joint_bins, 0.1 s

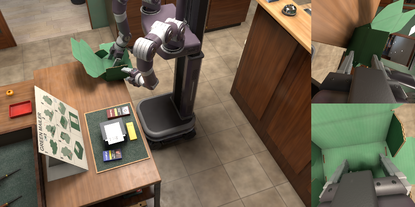R joints -36 43 30 116 30 -36 9, 378 -36 20, 47 -1 -88, -2 -100 0, 94. L joints 43 62 10 128 -97 -64 70, 334 171 100, 42 -83 -37, 17 -33 93, 55. Torso joints 795. Base. Camera 559 1322 1270, -21 -59 -78, -94 33 0

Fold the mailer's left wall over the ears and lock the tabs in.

127 128 128 128 129 128 127 255 138 130 125 118 116 131 117 228 128 128 128 128
